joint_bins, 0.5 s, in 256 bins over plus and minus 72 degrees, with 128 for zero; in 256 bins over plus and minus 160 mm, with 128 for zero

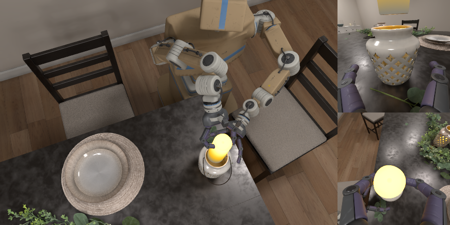R joints 155 0 -139 31 -71 47 -145, 622 -250 317, 69 0 -72, 1 -100 0, 58, tips 0 -45 146, 0 29 131. L joints 111 -3 -113 71 3 -12 -160, 588 -189 83, 52 -83 -20, -85 -53 0, 126, tips 0 87 138, 0 -87 139. Torso joints 213. Camera 845 -533 1294, -38 14 -91, 35 94 0

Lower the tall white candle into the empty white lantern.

128 128 128 128 128 128 128 86 128 128 128 128 128 128 122 113 125 99 129 141 130 255 128 128 128 128 127 128 128
